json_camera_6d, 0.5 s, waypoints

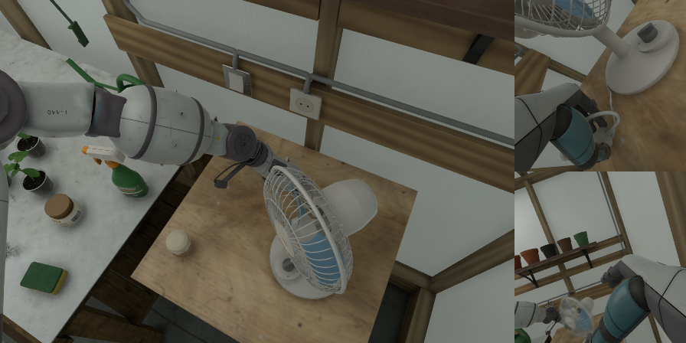R 105 380 224, -33 -43 84, 75 -66 -5, 119, tips 21 -14 152, 30 130 154, 6 130 155. L 84 27 942, 19 13 97, -90 -38 23, 29, tips 21 -32 153, 33 -80 155, 6 -83 154. Camera 895, -5 -50 -86
{"right": {"position": [0.105, 0.380, 0.224], "rotation": [-0.575, -0.615, -0.540, 0.749, -0.661, -0.046], "gripper": 0.119, "thumb": [0.021, -0.014, 0.152], "index": [0.030, 0.130, 0.154], "middle": [0.006, 0.130, 0.155]}, "left": {"position": [0.084, 0.027, 0.942], "rotation": [-0.396, 0.917, -0.045, -0.898, -0.377, 0.229], "gripper": 0.029, "thumb": [0.021, -0.032, 0.153], "index": [0.033, -0.080, 0.155], "middle": [0.006, -0.083, 0.154]}}

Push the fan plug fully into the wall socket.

{"right": {"position": [0.105, 0.382, 0.223], "rotation": [-0.575, -0.615, -0.540, 0.749, -0.661, -0.047], "gripper": 0.119, "thumb": [0.021, -0.014, 0.152], "index": [0.030, 0.130, 0.154], "middle": [0.006, 0.130, 0.155]}, "left": {"position": [0.041, -0.029, 0.924], "rotation": [-0.359, 0.911, 0.201, -0.929, -0.370, 0.019], "gripper": 0.014, "thumb": [0.028, -0.080, 0.132], "index": [0.029, -0.047, 0.141], "middle": [0.006, -0.066, 0.147]}}
